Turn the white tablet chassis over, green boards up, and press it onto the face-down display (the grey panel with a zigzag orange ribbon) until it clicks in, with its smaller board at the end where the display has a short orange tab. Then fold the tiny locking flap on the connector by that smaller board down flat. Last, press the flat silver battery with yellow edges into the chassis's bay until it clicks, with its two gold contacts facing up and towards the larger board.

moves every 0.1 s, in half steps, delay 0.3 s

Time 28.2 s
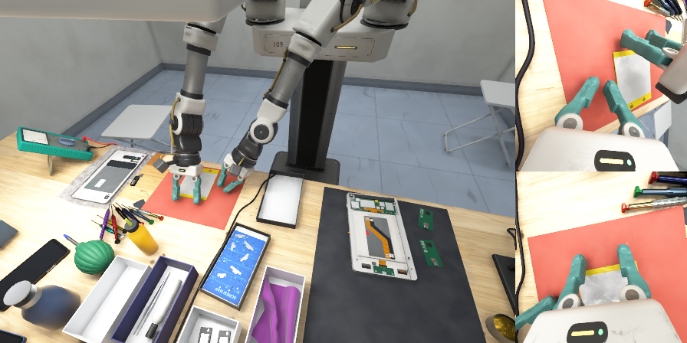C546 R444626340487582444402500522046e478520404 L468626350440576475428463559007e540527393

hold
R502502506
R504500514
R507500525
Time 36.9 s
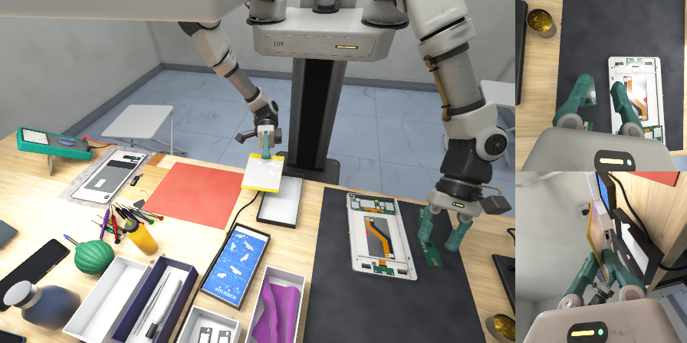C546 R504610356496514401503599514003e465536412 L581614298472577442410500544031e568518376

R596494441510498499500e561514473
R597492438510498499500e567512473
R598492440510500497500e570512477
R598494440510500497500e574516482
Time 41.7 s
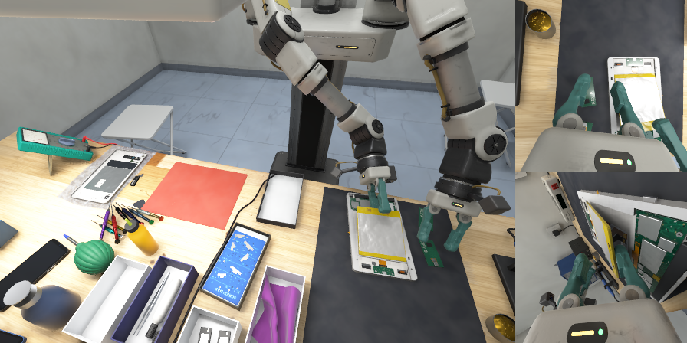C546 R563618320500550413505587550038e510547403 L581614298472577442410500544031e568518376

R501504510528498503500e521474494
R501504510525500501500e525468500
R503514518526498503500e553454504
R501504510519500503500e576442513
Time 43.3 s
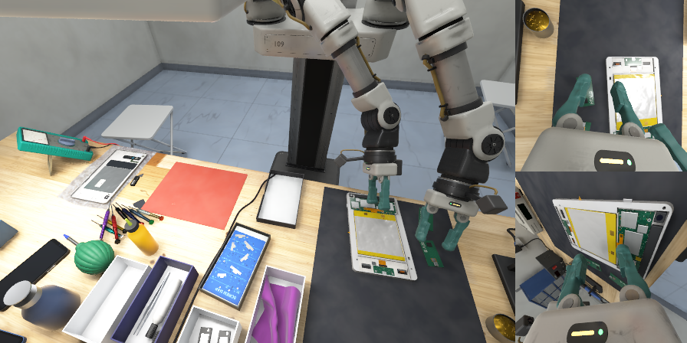C546 R561616327498576436501564576043e521519402 L579614299472577442410500544031e567518377

R395450547501498502507e426424518 L485502512
R399460554500492508500e430432523 L476504517500492500500
R405468561500482516515e439442527 L465506524498484501500
R409476568502474522500e448448529 L455510531498476501500
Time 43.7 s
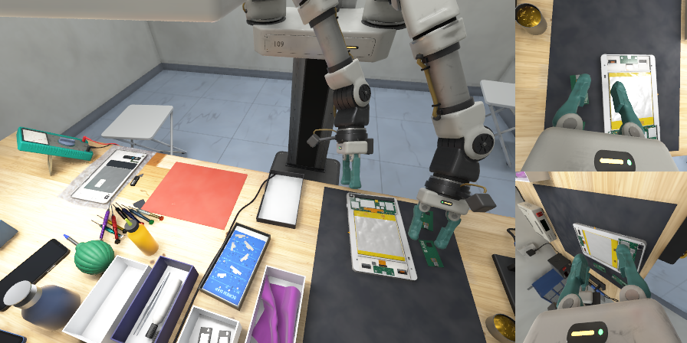C546 R540605337499576435500565576043e508502404 L576615301472577442410500544031e565517378

R410482574502470524508 L450514536500470500500
R411484576501470527500 L452520536502472499500
R413486576501468527506 L455526531500478500500
R421486569501470527500 L466528520500486500500
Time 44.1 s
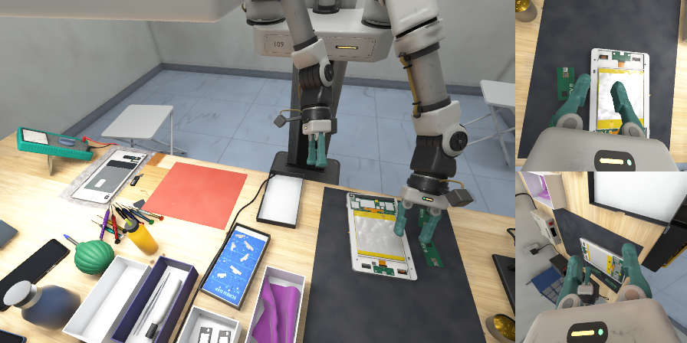C546 R522599349499576436480563575066e496490410 L568617306480576438405500530031e557516382

R433488560500474523500e465474530 L480526510
R457492541500484515500e472486520 L493522504
R481496520 L499516502
R495498505501498502500 L501512502
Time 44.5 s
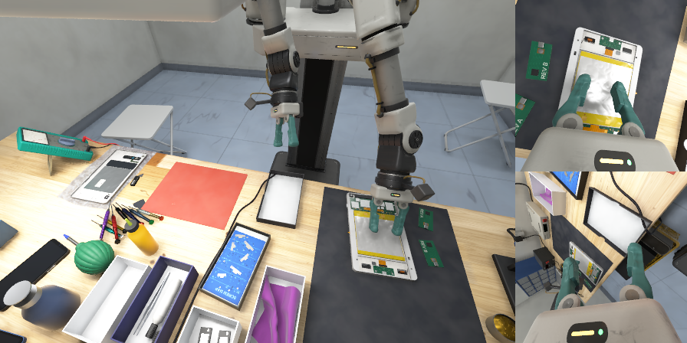C546 R508597362499576436458558569072e489483417 L561622310487576437402500519031e550520385

L501512502
hold
hold
L501512502502500499500
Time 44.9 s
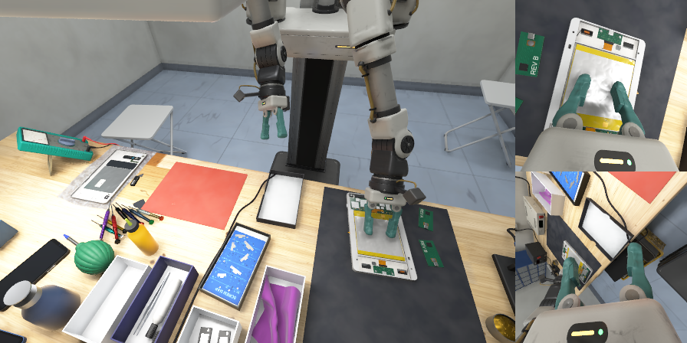C546 R504596366499576435451556567072e487482418 L561625310487576436402500519031e549522385

hold
R501500498
hold
hold
hold
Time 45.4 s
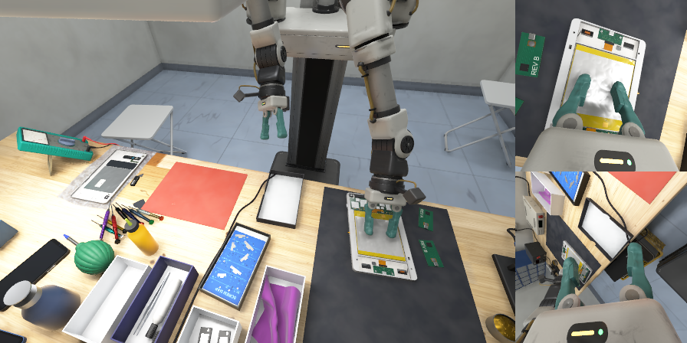C546 R504596365499576436451556567072e487483418 L561625310488576436402500519031e549522385

L501498504
L502480508502500499508
L509454516e491456513
L516428527500500500528
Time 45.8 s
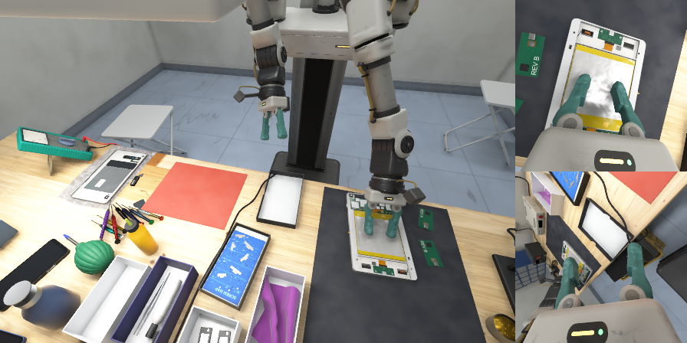C546 R504597365499577436451556567072e487483417 L561625310488576437402500519031e549522385

L526416541
L533410547500500500518
L535418544
L531432537
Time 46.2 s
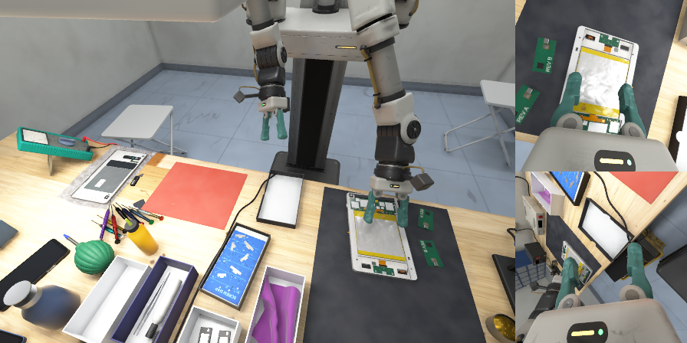C546 R504596365499577436451556567072e487483418 L565611316488576437402500519063e548510389

L518458522
hold
hold
hold
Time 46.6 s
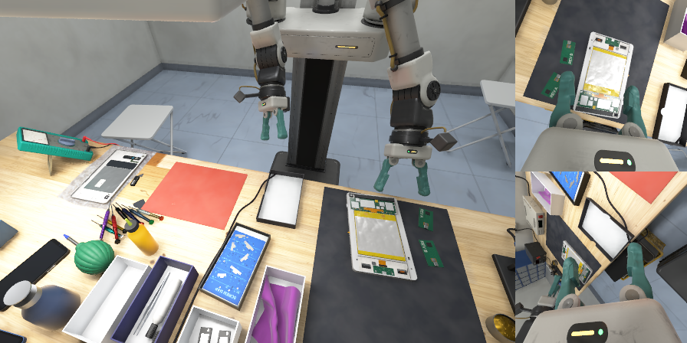C546 R504596365499576436451556567072e487483418 L569600322488576437402500519072e550497393

hold
L501498504
hold
L501498502
hold
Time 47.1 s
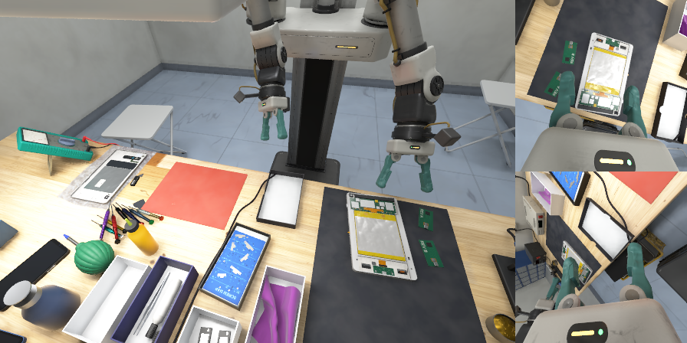C546 R504597365499577436451556567072e487483418 L569600322488577437402500519072e550496393

hold
hold
hold
hold
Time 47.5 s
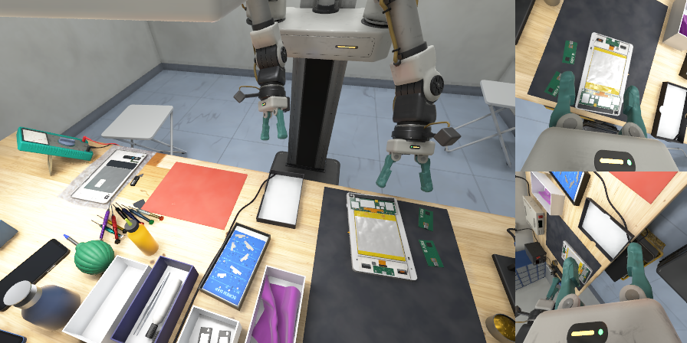C546 R504597365499577436451556567072e487483418 L570600322488577437402500519072e550496393

hold
hold
hold
hold
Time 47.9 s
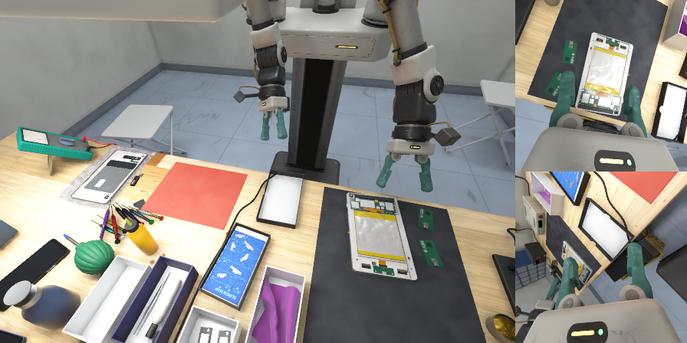C546 R504597365499577436451556567072e487483418 L570600322488577437402500519072e550496393

done
